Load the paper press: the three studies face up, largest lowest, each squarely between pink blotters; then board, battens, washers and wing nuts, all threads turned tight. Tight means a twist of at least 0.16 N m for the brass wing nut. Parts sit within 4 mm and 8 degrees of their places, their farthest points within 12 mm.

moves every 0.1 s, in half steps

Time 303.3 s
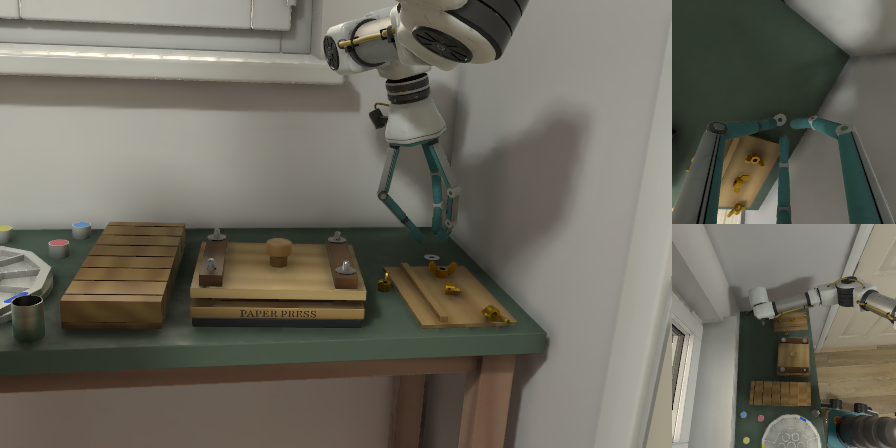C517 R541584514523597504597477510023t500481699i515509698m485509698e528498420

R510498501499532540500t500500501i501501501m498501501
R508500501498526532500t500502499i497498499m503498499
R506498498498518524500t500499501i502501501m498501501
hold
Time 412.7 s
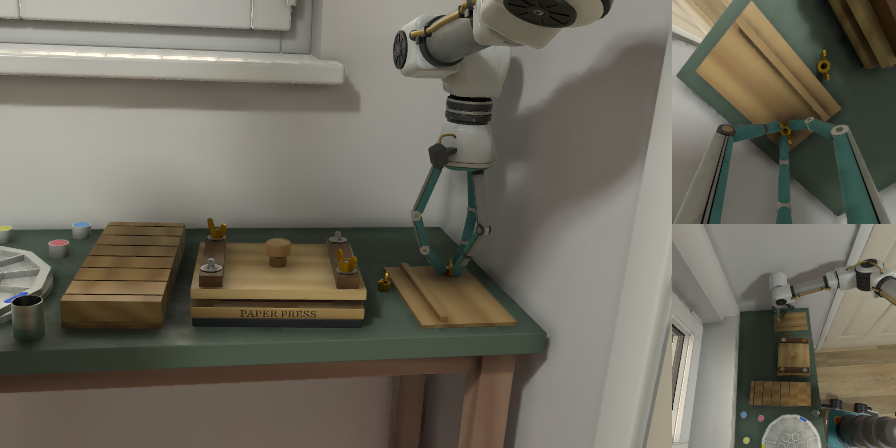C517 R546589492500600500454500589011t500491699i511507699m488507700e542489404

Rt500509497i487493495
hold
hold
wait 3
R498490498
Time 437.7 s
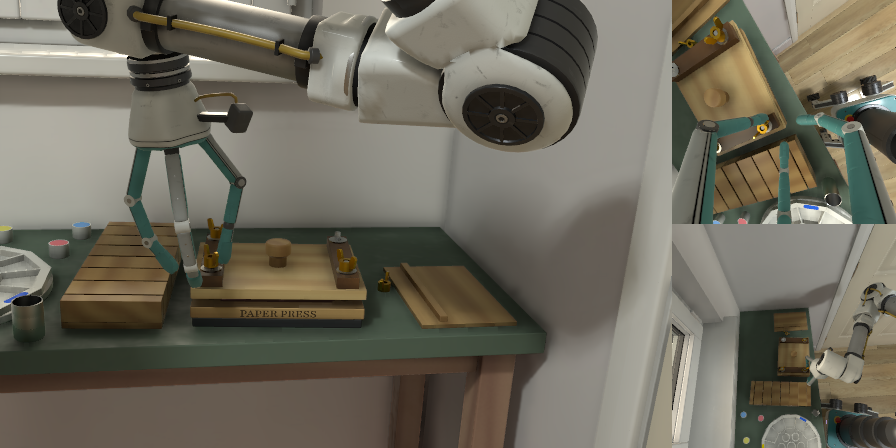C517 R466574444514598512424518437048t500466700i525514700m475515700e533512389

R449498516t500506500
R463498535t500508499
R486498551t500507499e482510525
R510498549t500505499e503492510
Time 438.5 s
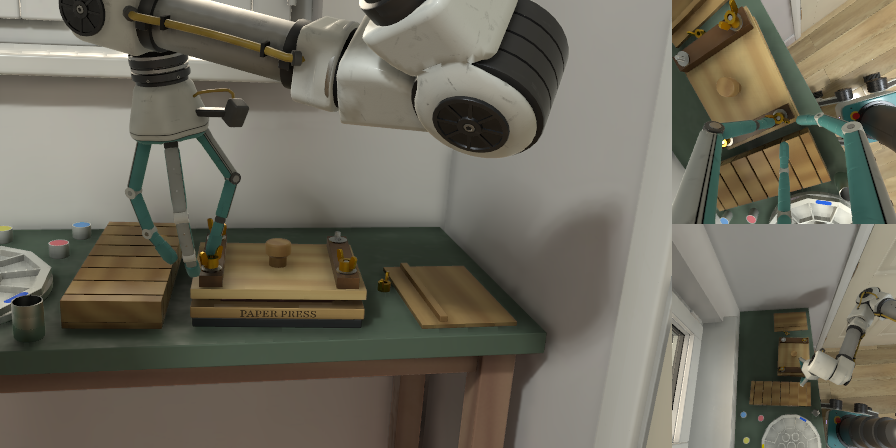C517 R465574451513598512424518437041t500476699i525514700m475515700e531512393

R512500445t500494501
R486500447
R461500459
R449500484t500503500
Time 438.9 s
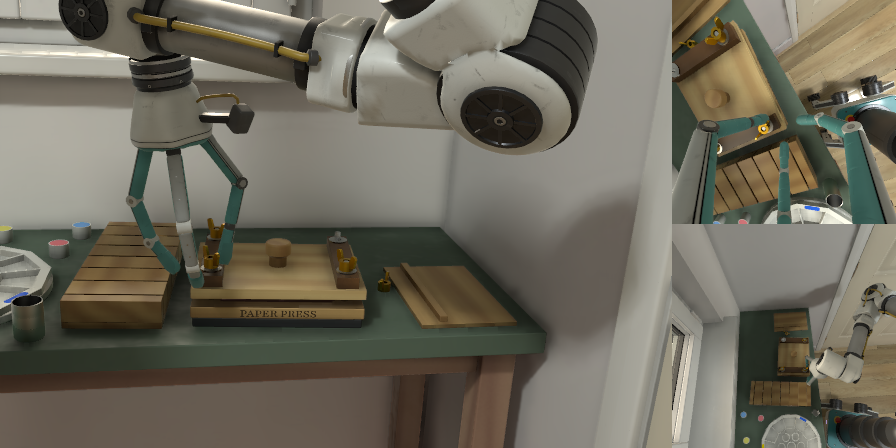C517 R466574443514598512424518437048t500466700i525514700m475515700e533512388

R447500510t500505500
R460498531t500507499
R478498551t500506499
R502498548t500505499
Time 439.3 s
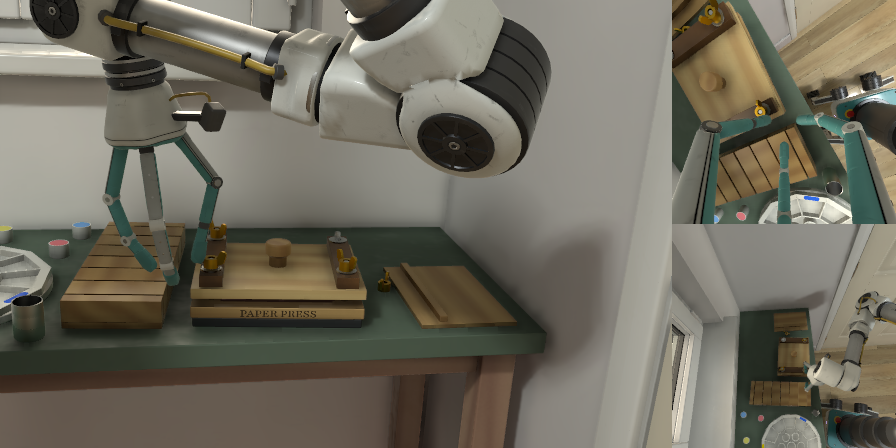C517 R459575447514598511424518438043t500474699i525514700m475515700e526517394

R526498534
R531498516t500498501
R522498506t500495501
R512492501t500493501
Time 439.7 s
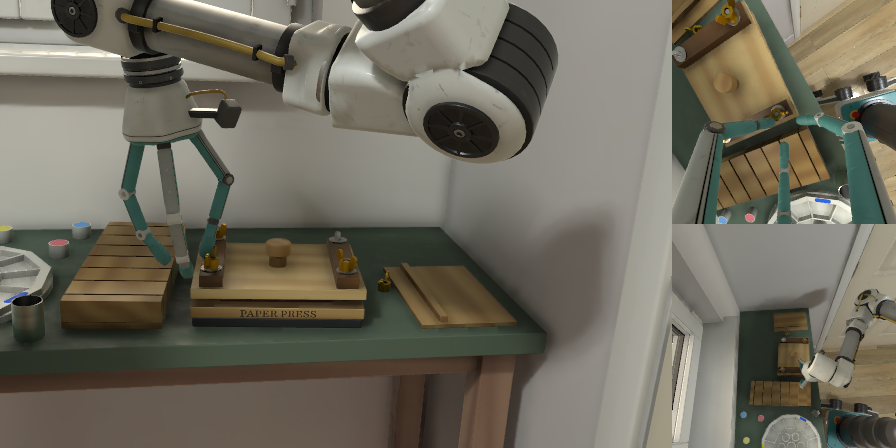C517 R463575451514598511424518437041t500477699i525514700m475515700e529514394

R504480498t500493501
R508470499496494504500t500503501i496498500m505497500
R518468499489484509500t500504500
R530474502485474517500t500505500i496498500m505497500
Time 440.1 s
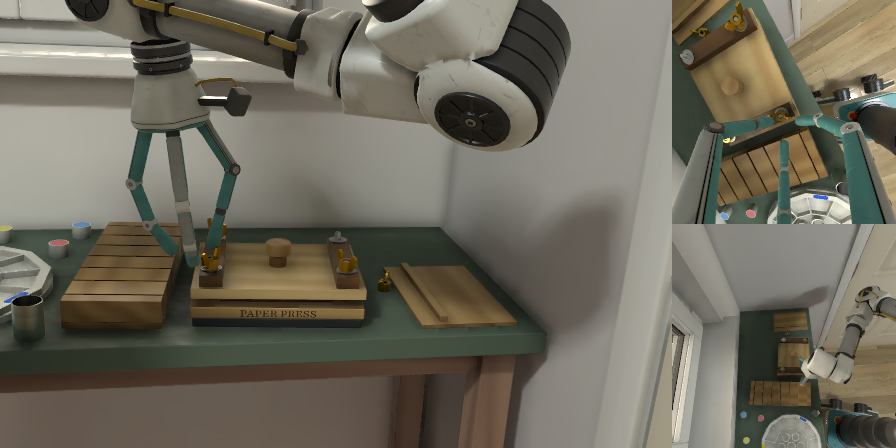C517 R465571451511599509426515434036t500477700i522513700m479513700e531511395

R536480505481470519500t500502499i497498499m504497499
R530484504483474517500t500507498i491495497m509494497
R516490503489484511500t500512497i486492496m514492495
Rt500500501i500500501m501500500
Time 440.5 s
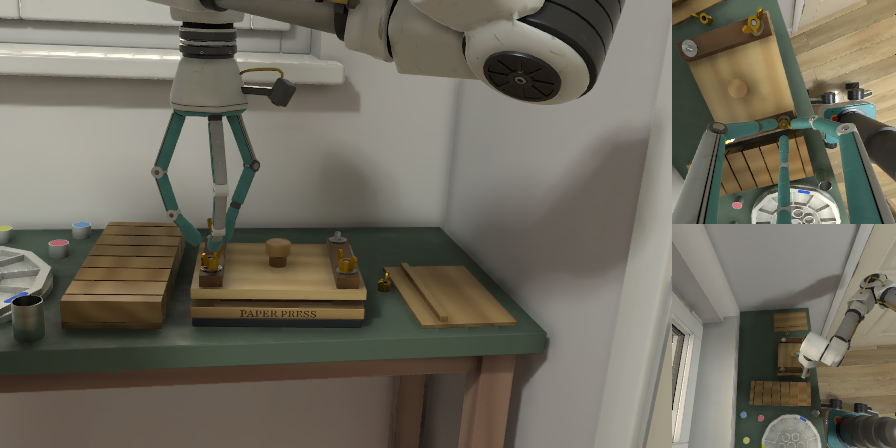C517 R469569452502600501435502424022t500482698i516509698m486508698e539502393

Rt500494502m493504502
hold
Ri503502501
hold
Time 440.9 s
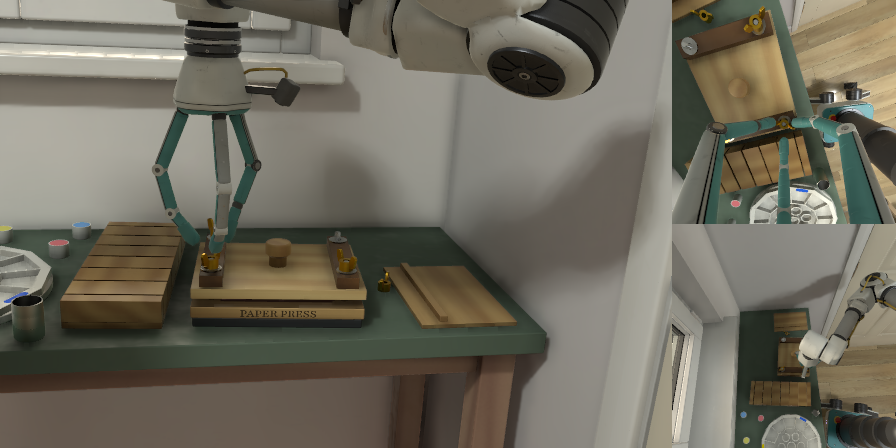C517 R469569452500600500437500423029t500479699i518510699m482510699e539502393

hold
R502498500500524500500t500501500i498499500m501499500
R506502502500546500500t500506498i492495497m507496498
R506510504500552500500t500501500i498499500m501499500
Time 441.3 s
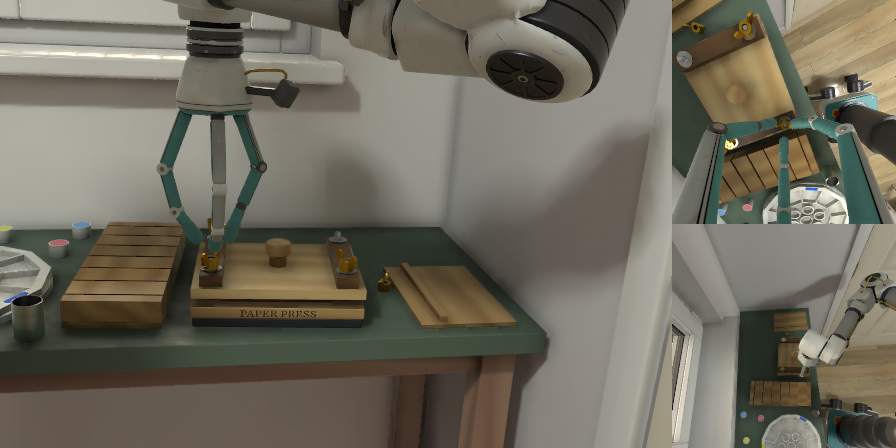C517 R470569452500600500425500433021t500482698i514508698m485508698e539502393

R504518502500544500500t500506499i493496498m507496498
R502520502500526500500t500498501i504502501m497502501
R500518500500516498500i503502501
R500510498500520498500
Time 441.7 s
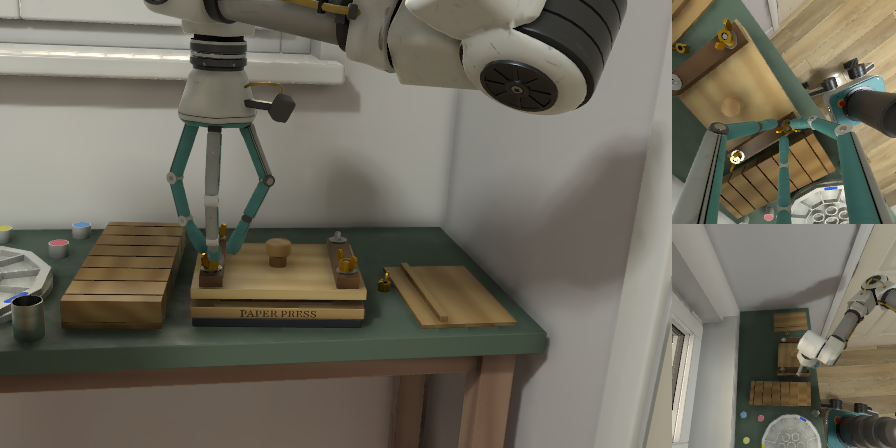C517 R471572453500600500415500447024t500481699i516509699m484509699e538504391

R500504496500536500500t500502501i499499501m501499501
R500500494500562500500t500503499i496497499m504498499e493518479
R498498494500586500500t500512496i485491494m515491495
R497498492500600500500t500501500i499500500m501500500
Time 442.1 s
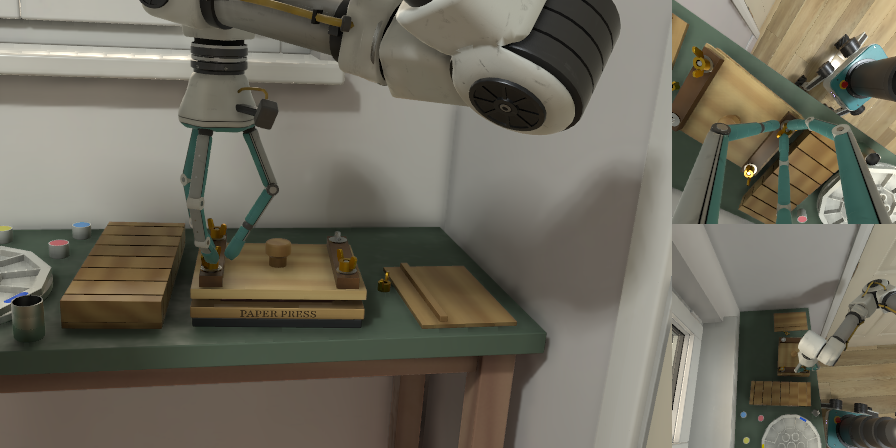C517 R471573452500600500402500482011t500489697i510504697m489506698e536508389

R499498492500606500500t500505499i494497498m505497498
R499498492500608500500t500502500i493498498m506496498
R497498490500608500500t500497501i503505502m498500501
R497498492500606498500t500495502m497500502
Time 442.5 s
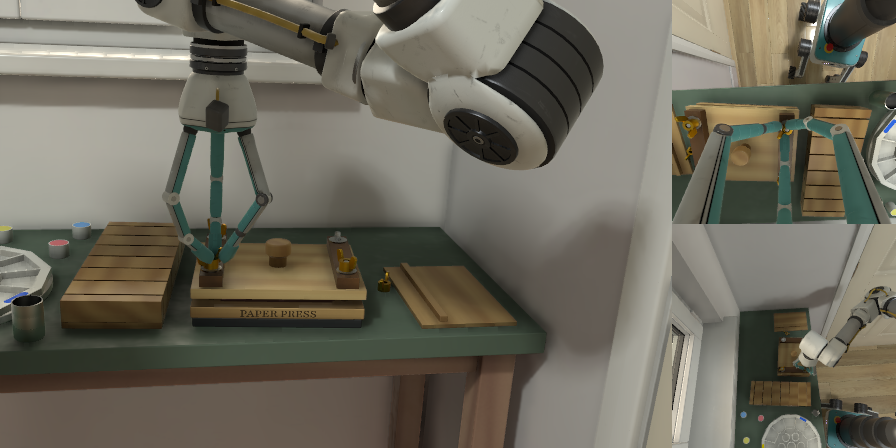C517 R471573451499600500407500537011t500489698i510503698m488508698e532513385

R497498492500604498500i505507503m497500502e485520483
R492500493500602500500i504507502m498498501e498502494
R492500495500596500500i504509502m499496500e502498496
R492500497500568500500i504511503m499494500e500500496
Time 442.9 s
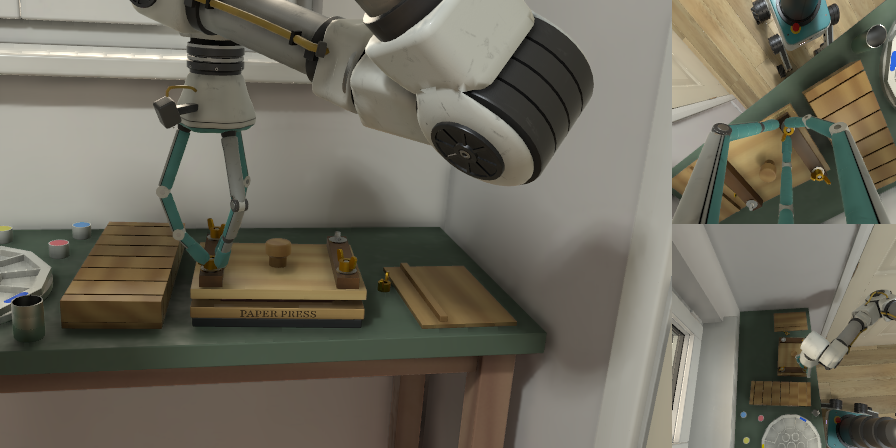C517 R470573450500600500450500586019t500485699i513500698m486514700e530516383

R494500498500536500500i505513503m499492499
R496500500500514500500i505515503m499490499
Ri506516503m499489499
Ri506518503m499487498
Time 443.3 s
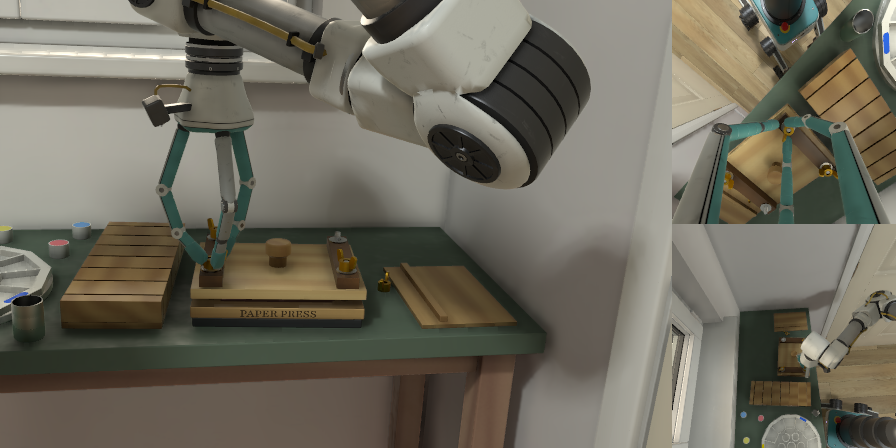C517 R470573450500600500459500591019t500485699i513500698m486514700e530517383

Ri506519503m499486498
Ri506520503m499485498
Ri506522503m499484498
R496498500500502500500i506523504m499483498
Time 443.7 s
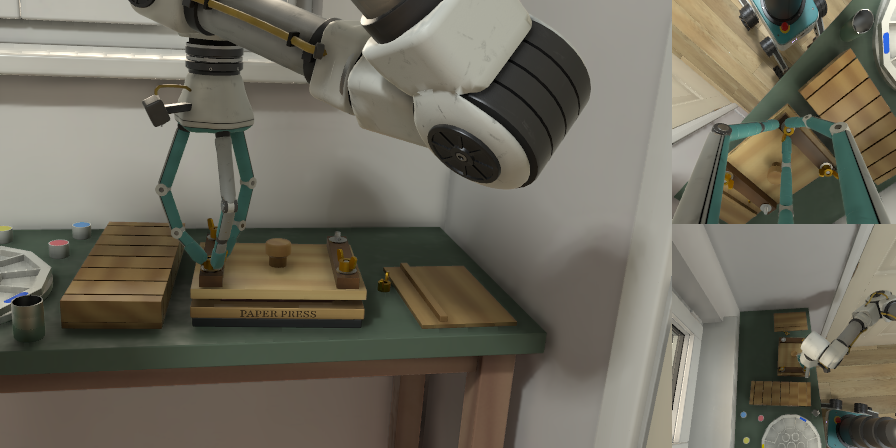C517 R470573450500600500459500591019t500485699i513501698m486513700e530517383

R496498500500504500500i507524504m500482498
Ri507525503m500482497
R496500500500504500500i507526503m500482497
R496500500500506500500i507526503m501481497
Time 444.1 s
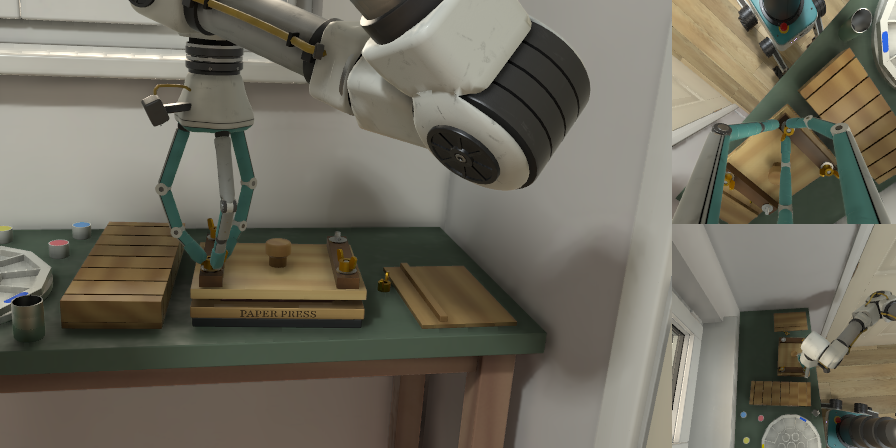C517 R470573450500600500460500592019t500485699i513503699m485512700e530517383

Ri507527503m501480496
R496500502500506500500i507528503
R496500502500506500500i508529503m501478496
R496500502500506500500i508530503
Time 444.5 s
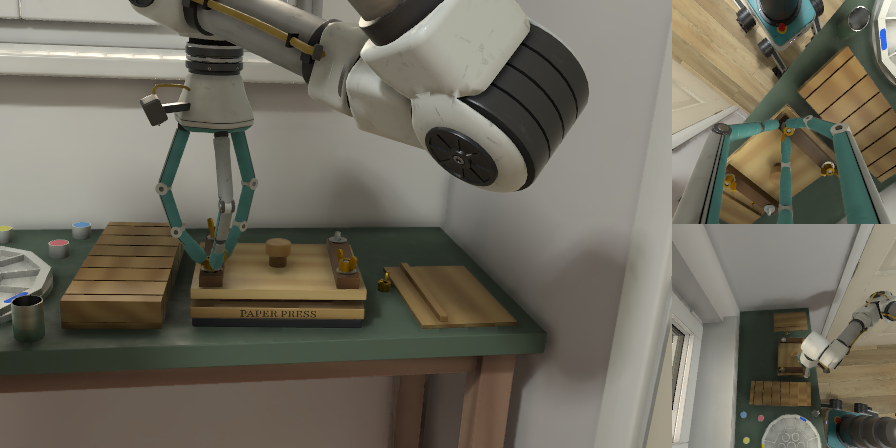C517 R470573450500600500463500593019t500485699i513503699m485512700e529517383

R496500502500506498500i508531503m502477495
R496500502500506498500i508532503m502476495
R496500502500508500500i508533503m502475495
R498500502500508500500i509534503m503474494
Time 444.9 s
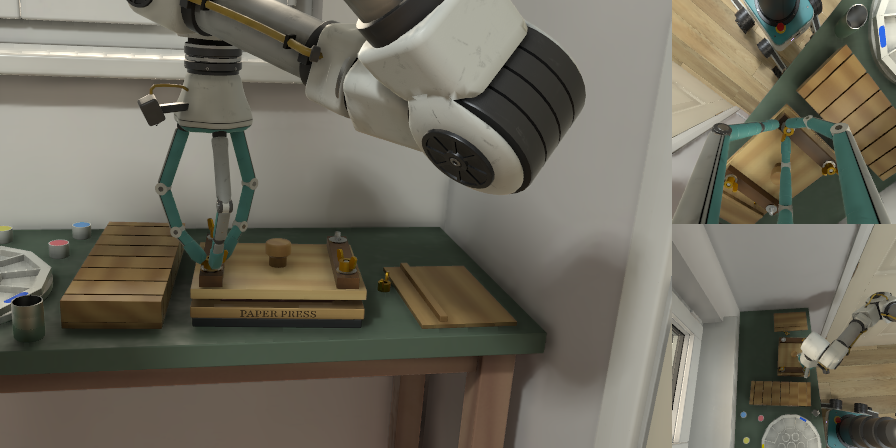C517 R470573449500600500465500594019t500485699i512502698m485512700e529517383

Ri509536503
Ri509537504m503473494
Ri509538503m503472493
Ri509539503m504471493
R498500502500504500500i510540503m504470493
Ri510541503m504469493
Rt500498500i511543503m503469492
R498498502500494498500t500496500i514546502m501470492
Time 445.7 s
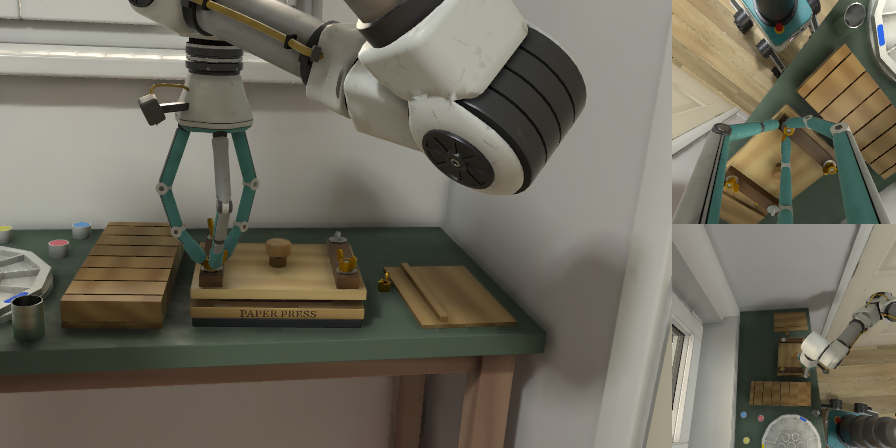C517 R470573450500600500466500594019t500484699i513502699m485512700e529518383

R498498502500482498500i515547502m500469492
R500498502500454500500i516548502
R500498504500426500500m500469492
R502484504500426500500t500496500i516546499m497472493
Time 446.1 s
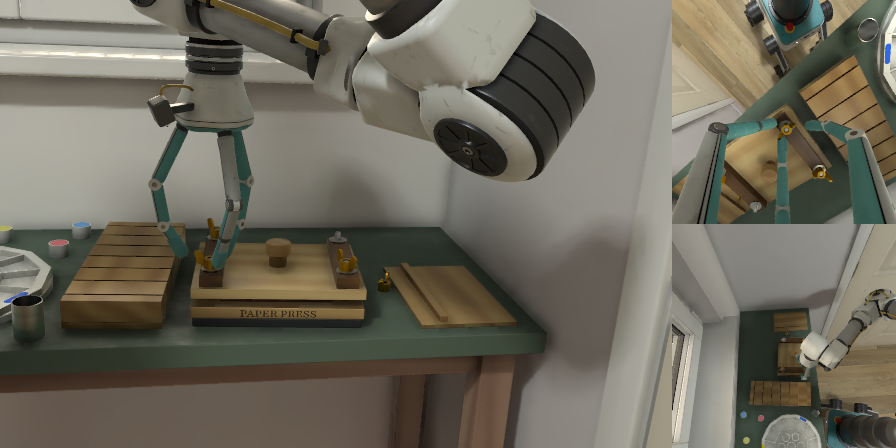C517 R470573451499600500445499583045t500481699i526544701m483504699e531515385

R510464497500448498500i498482499m497479494
R534450502500486498500i491466499m497482494
R565446521500518500500i489467500m498510503
R595458539500544500500i494482499m498522506
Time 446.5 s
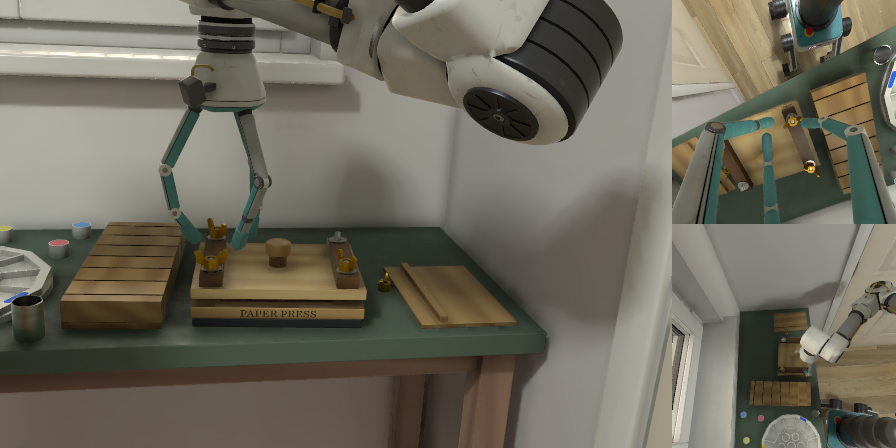C517 R475566452500600500432500573040t500477699i522519700m479484693e536508386

R613474546500560500500m499523506
R623486549500570500500m501516503
R625492549500574500500m502509501
R627496551500574500500e515478483
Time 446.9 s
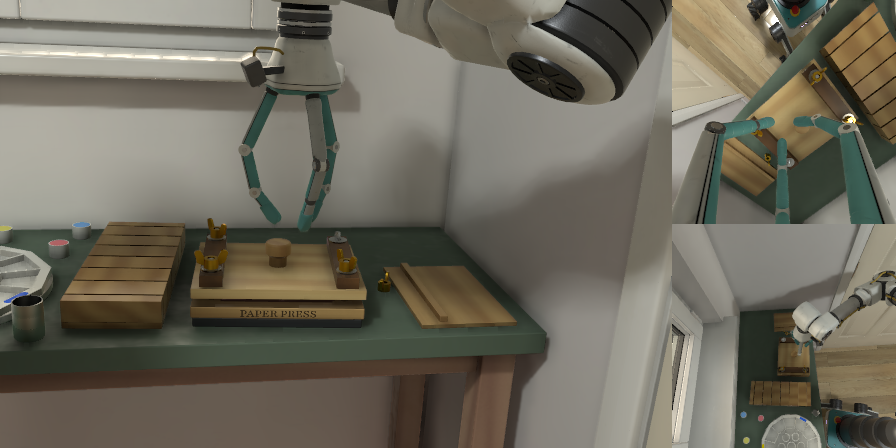C517 R496563460500600500464500593033t500477699i520512700m480510699e542500383

R625498551500574498500
R623504549500574498500
R617512545500572498500
R601534540502560498500
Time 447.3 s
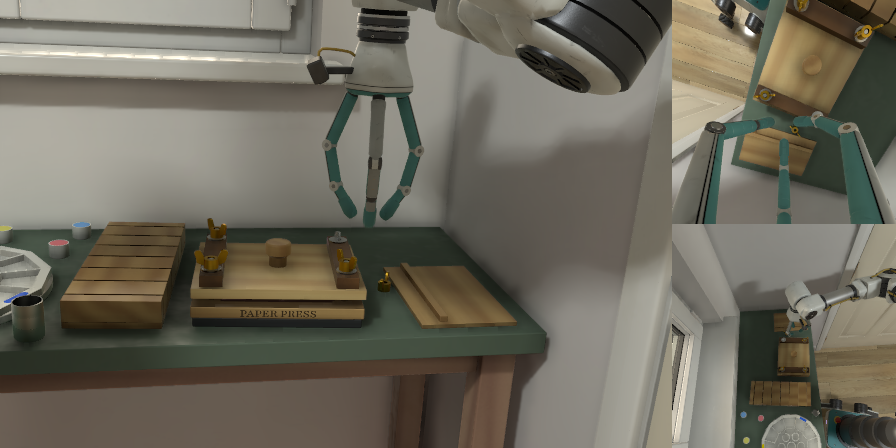C517 R517564469500600499508501600033t500477699i520512700m481511699e543499382

R582558530502544498500
R561576522502530498500
R547582517500520498500
R533568512500514498500
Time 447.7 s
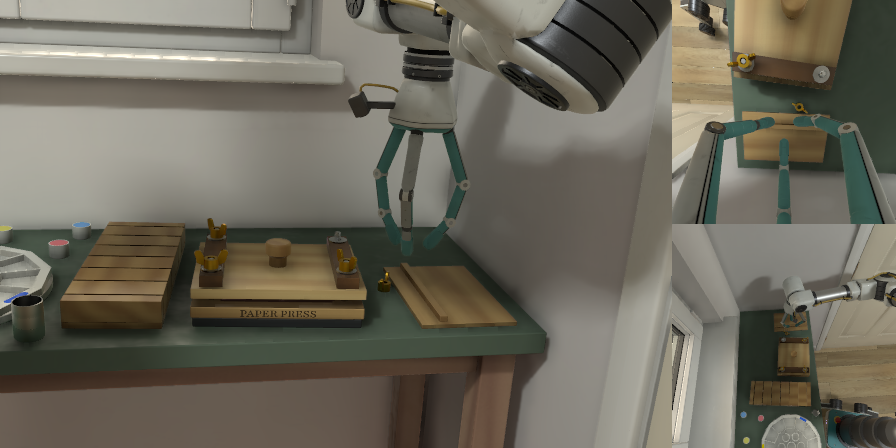C517 R529574474499600500528501596033t500477699i520512700m481511699e540503383

R522550508
R512526505502504498500
R504510500
hold
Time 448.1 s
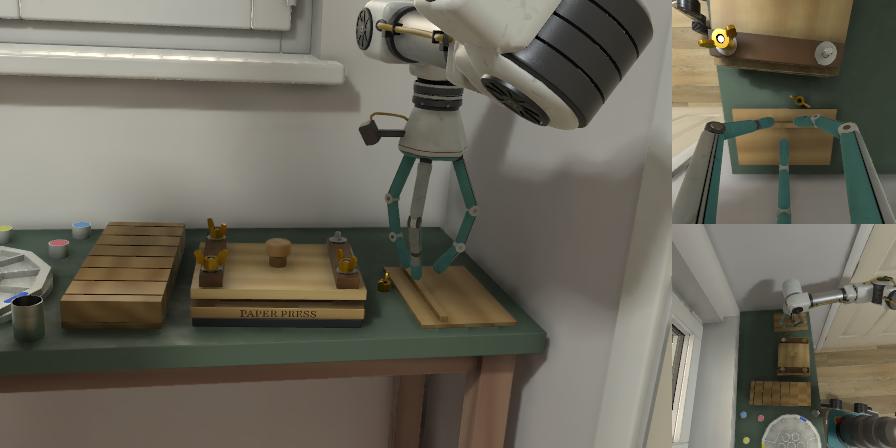C517 R533583476500600500533500594033t500477699i520512700m481511699e539506384

hold
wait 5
R498500500
R496506500
R496516500
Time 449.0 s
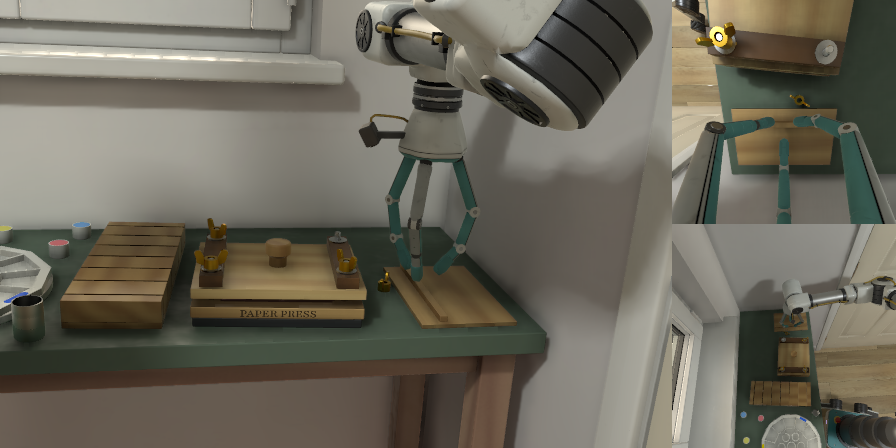C517 R533583476500600500533500594033t500477699i520512700m481511699e538506384

R496522498
R498524498
R498520498
R498516498
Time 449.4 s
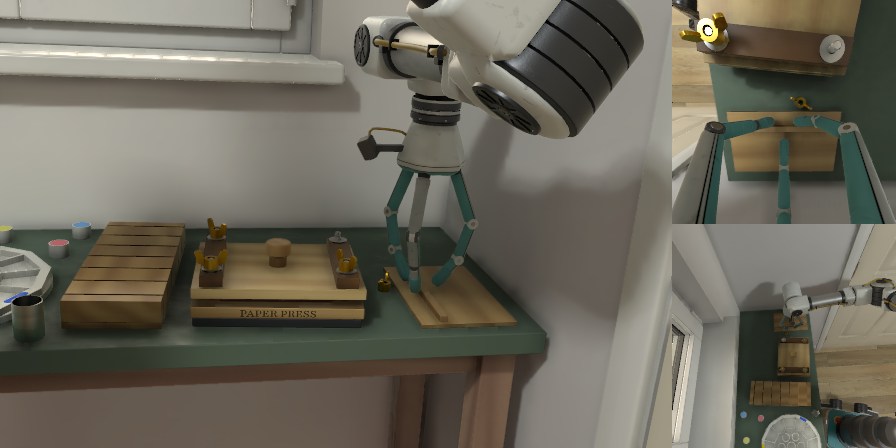C517 R533587476500600500533500594033t500477699i520512700m481511699e537507384

R498510500t500503500i497498500m502499500
Rt500505500i495497500m504498500
Rt500505500
R498498498t500505500i495497500m504498500
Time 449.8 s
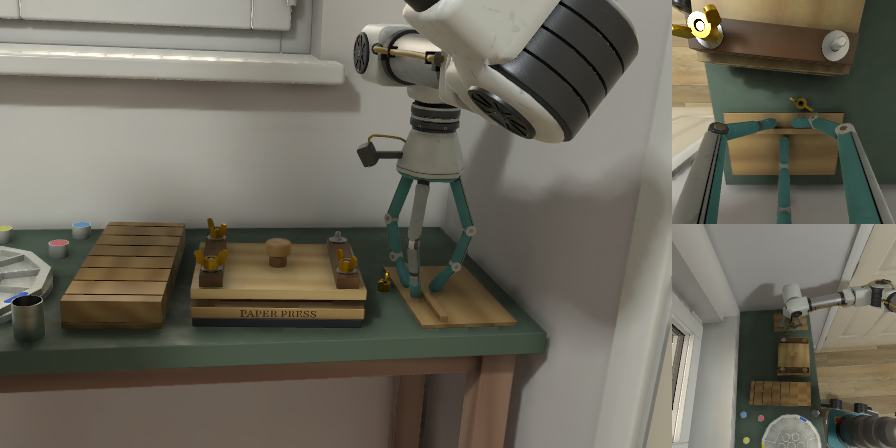C517 R533589476500600500533500594026t500481699i517509700m483510699e537508384

Rt500505500i495497500m504498500
Rt500505500i495497500m504498500
Rt500505500i495497500m504498500
Rt500505500i495497500m504497500
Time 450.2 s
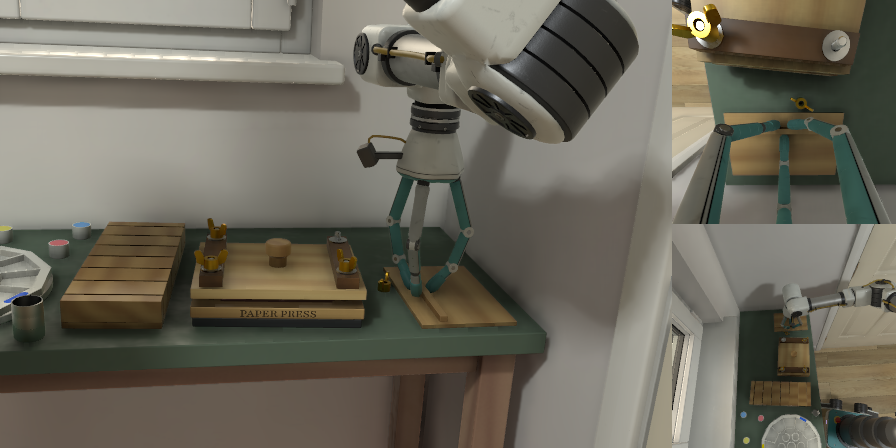C517 R533589476500600500533500594014t500487700i511506700m487508699e537508384

Rt500501500i495497500m499500500
Rt500499500i494497500m499500500
Ri494497499
Rt500504499i495499498m505497499
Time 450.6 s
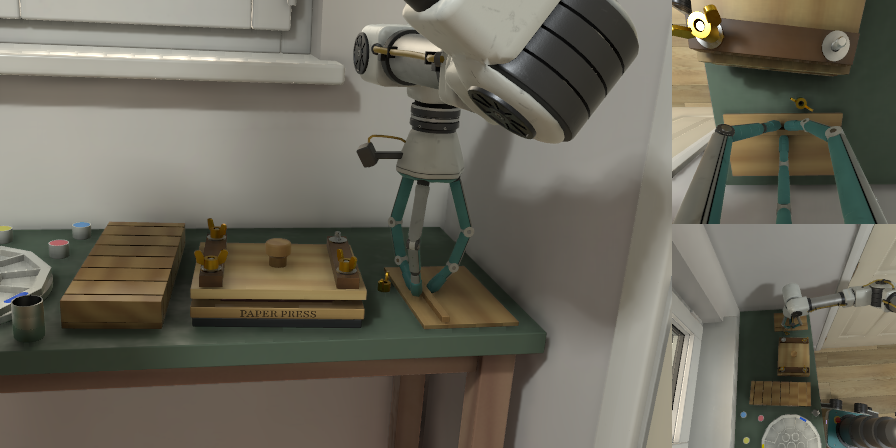C517 R533589476500600500533500594011t500487700i507502700m486508700e537508384

Rt500508498i492496496m511494497
Rt500512496i487494494m516492494
Rt500508497i488495495m514493495
Rt500505498i491498497m511494496
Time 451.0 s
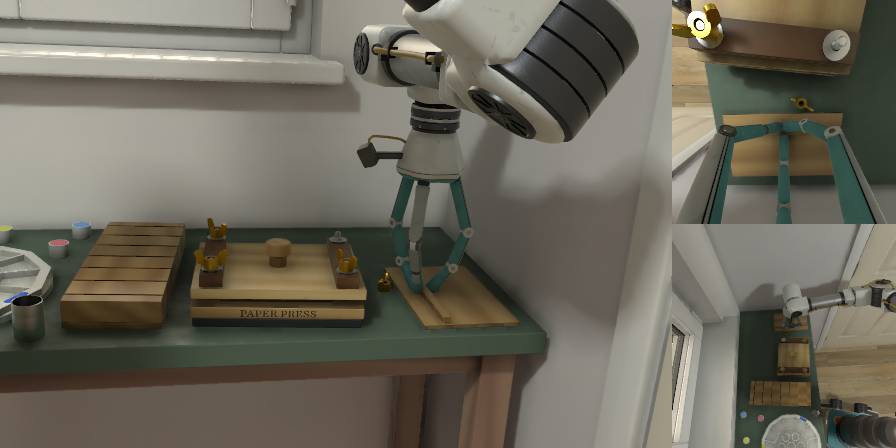C517 R533589476500600500533500594005t500493698i505501699m487507700e537508384

hold
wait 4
R500496498
R504496500
R510496501
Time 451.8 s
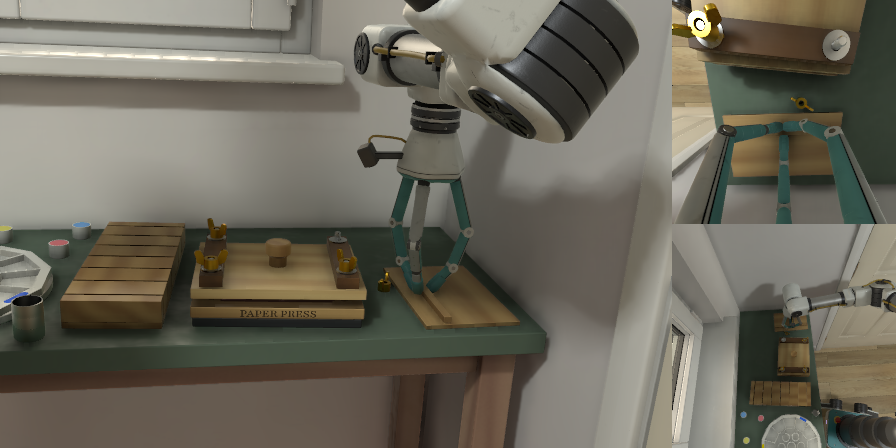C517 R533589476500600500533500594005t500492698i505501699m487507700e537508384

R514496501
R518496501i490499496
R518496501
R516496501
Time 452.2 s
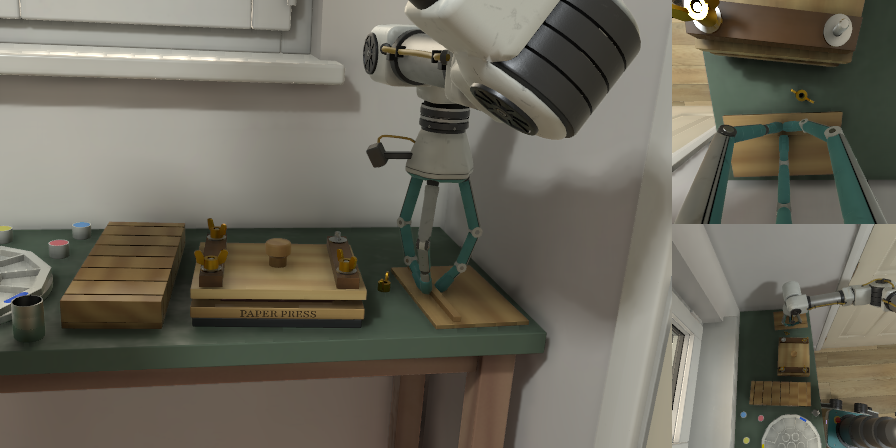C517 R536589477500600500533500594005t500492698i505501699m487507700e537507385

R510496501
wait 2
Ri491500497m512493496
R498498498
hold
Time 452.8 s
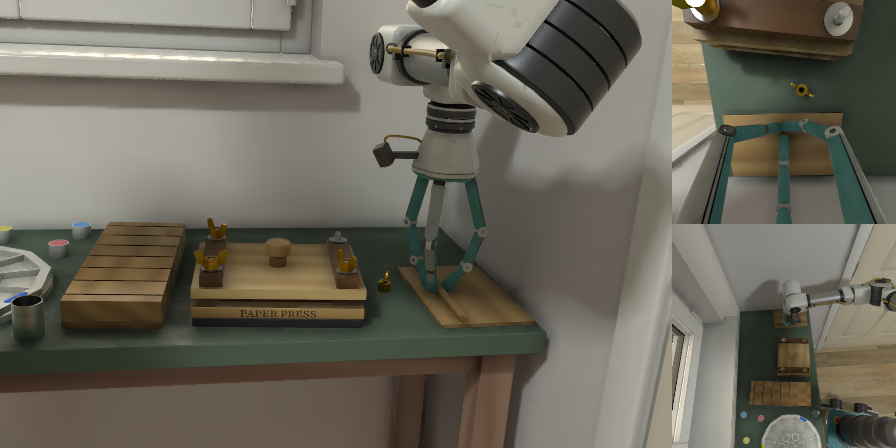C517 R538589477500600500533500594005t500492698i505501699m487507700e537507385

Ri492497497m511494496
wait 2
Rt500500499i497500498m507496497
Rt500491501i507506500m499501499
Rt500486502i514510501m494504500
Rt500486502i515511502m493504500
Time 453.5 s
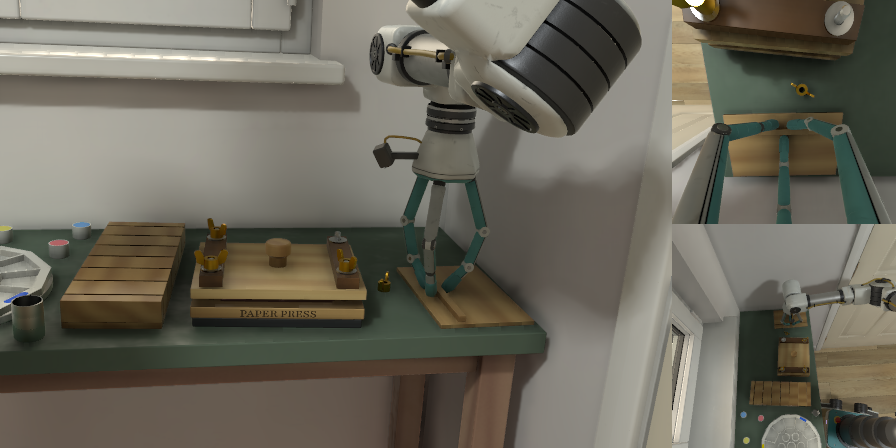C517 R538589477500600500533500594023t500481700i514508699m484509700e537507385

Ri510507501
Rt500498500i503502500
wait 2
R498496498
hold
R498492498
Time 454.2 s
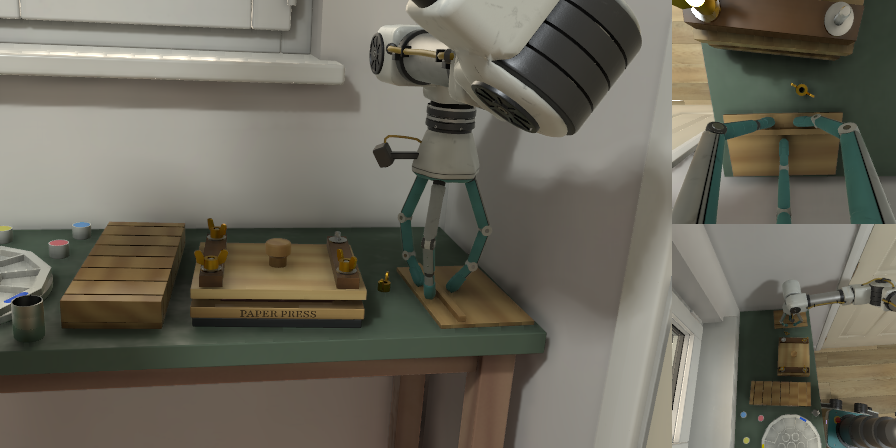C517 R538589477500600500533500594033t500477700i520512700m480511700e537507385

R496488500500504500500
R484470501500512502500
R468456506500526504500
R441462514498554506500
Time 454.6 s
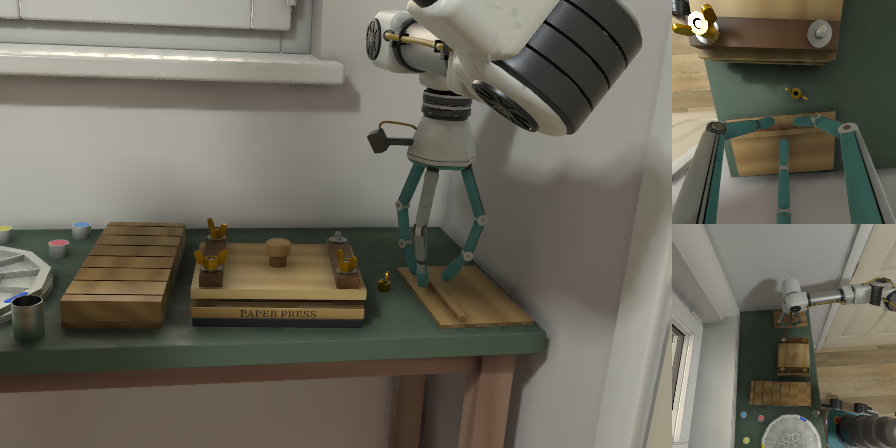C517 R534585478499600500542501591033t500477700i520512700m480511700e537507385

R422478518495576508500
R424494519495572508500
R443500514498552506500
R468502506498528502500
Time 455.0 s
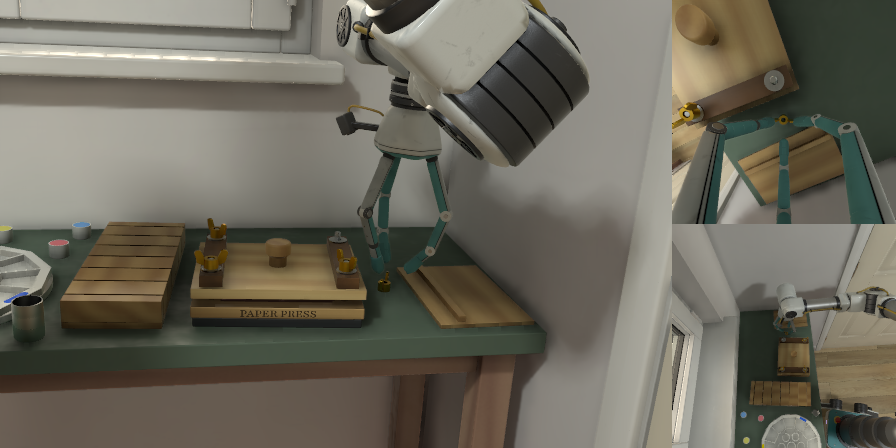C517 R524584480495600499571504570033t500477700i520512700m480511700e531514389

hold
hold
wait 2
R498502498
R498508496
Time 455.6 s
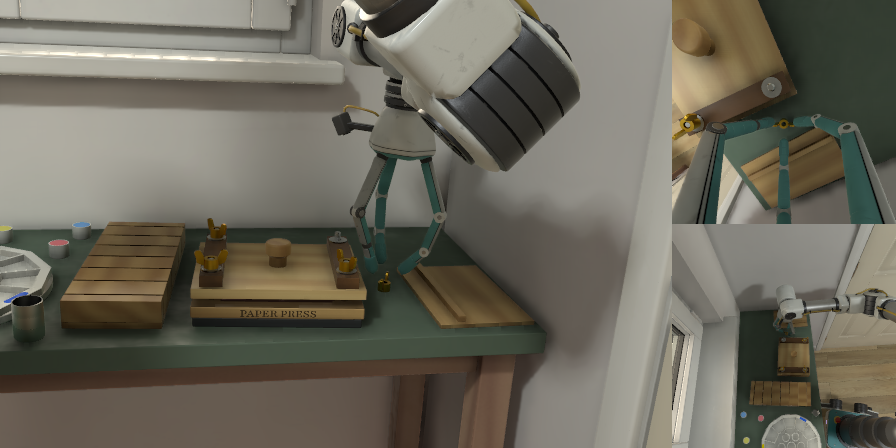C517 R522584481495600499575505566033t500477700i520512700m480511700e530515390

R498516496
R498520496
R498522498
R498522498
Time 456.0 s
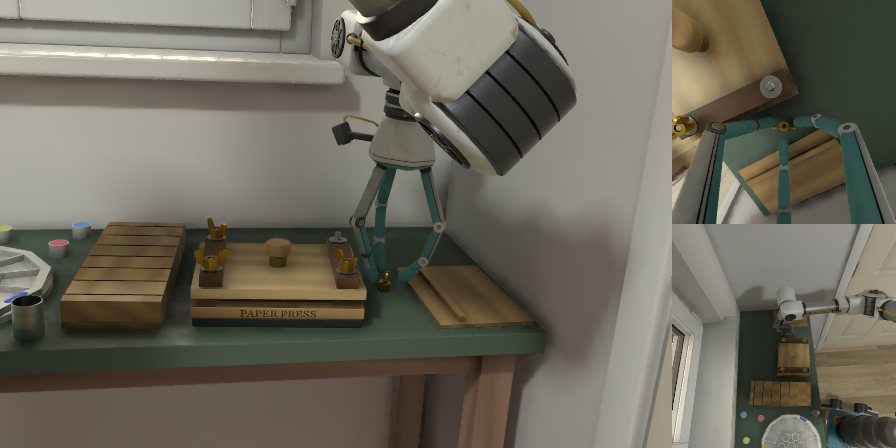C517 R522588481494600499575505566033t500477700i520512700m480511700e529516389

R498518498
R498512498t500504500i497499500m503499500
R498504498502500500500t500506500i496497500m505497500
Rt500506500i496497500
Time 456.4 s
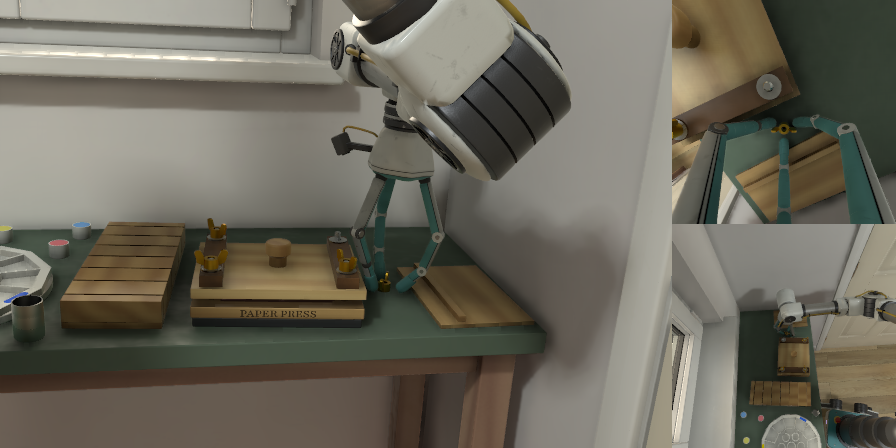C517 R522591481494600499575505566028t500481700i518511700m482510700e528517389

Rt500506500i496497500m505497500
Rt500506500i495498500m505497500
Rt500506500i495498500m505497500
Rt500506500i495498500m505497500
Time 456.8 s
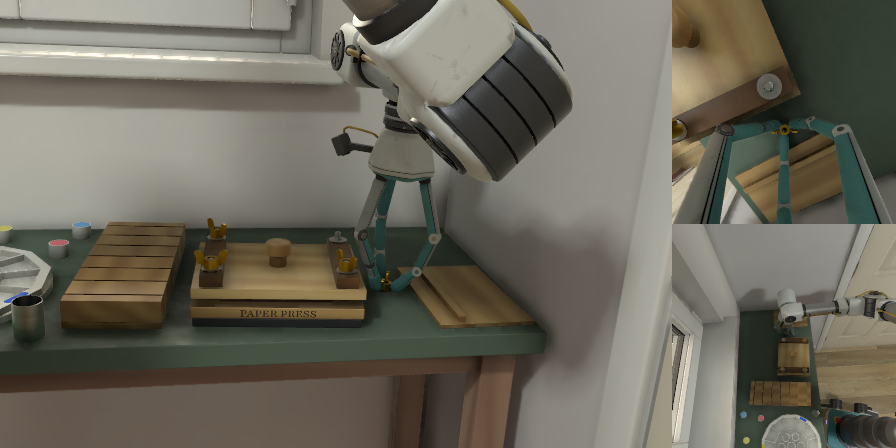C517 R522591481494600499575505566015t500488700i513507700m488507700e528517389

Rt500501500i495497500m501500500
Rt500504498i496498498m505497498
Rt500508497i491495496m510494496
Rt500513495i487492494m515491493
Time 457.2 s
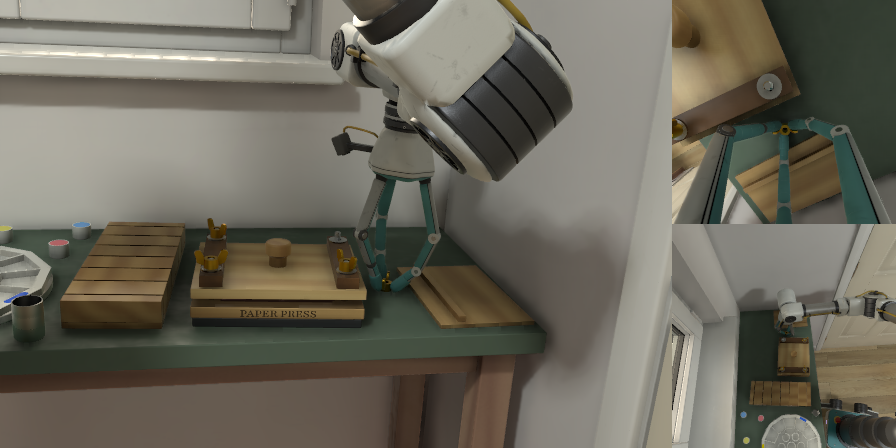C517 R522591481494600499575505566012t500489700i512507700m488507700e528517389

Ri485491494m516491493
Rm515491494
hold
Ri485492494
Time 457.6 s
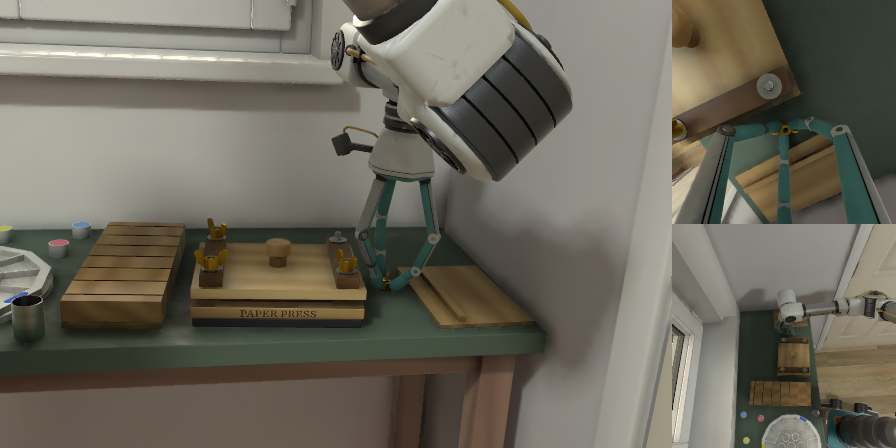C517 R522591481494600499575505566011t500491699i512507700m489506699e528517389

hold
R498498498
hold
hold
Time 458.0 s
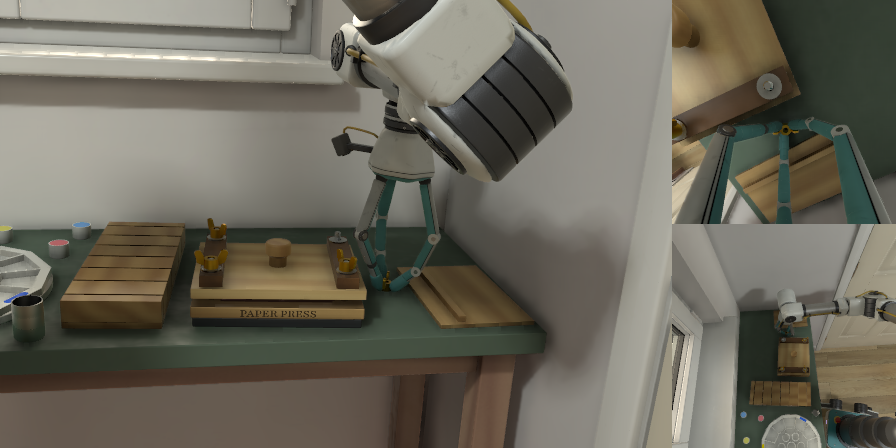C517 R522591481494600499575505566011t500491699i512507699m489506699e528517389

hold
R498492498
R498486498
R498472500
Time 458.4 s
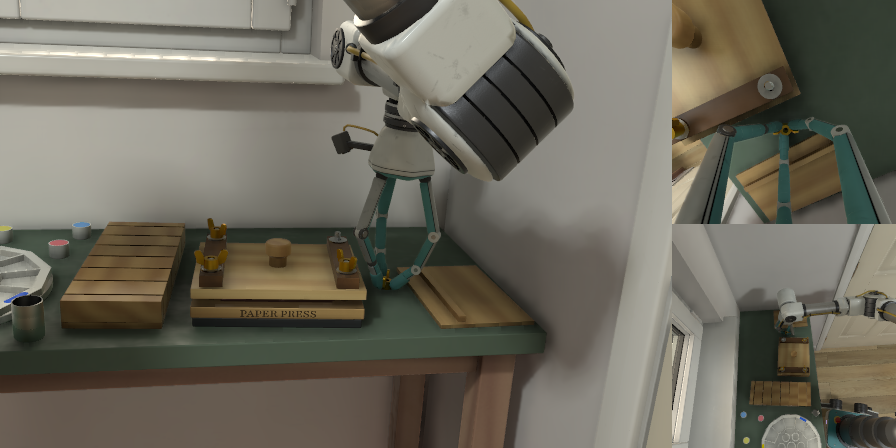C517 R522590480494600499575505566011t500491699i512507699m489506699e529516389

R498458500
R498440500
R496428498500496500500t500509497m515494494
R490426501500476500500m517497494
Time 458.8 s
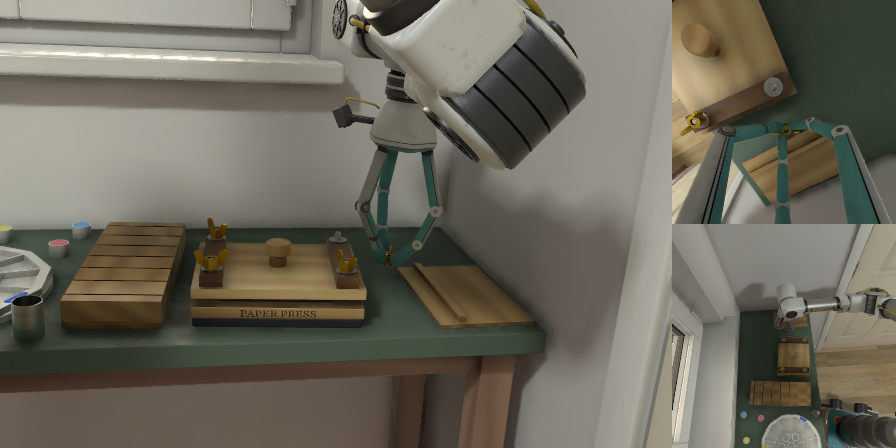C517 R522580481494600499574504567010t500492699i512508700m489504699e530514389

R480434505502450500500
R473450508504426498500
R469468508504412498500m516497494
R469480508504404498500
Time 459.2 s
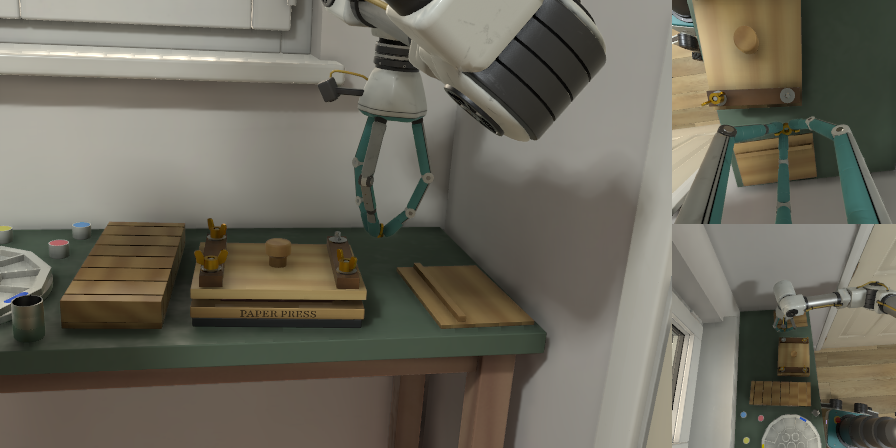C517 R518572482496600499539502592010t500492699i513507700m490505699e534509392

R469486510504400498500
R471486510504400498500
R471486508504398498500m516497495
R471488508504400498500
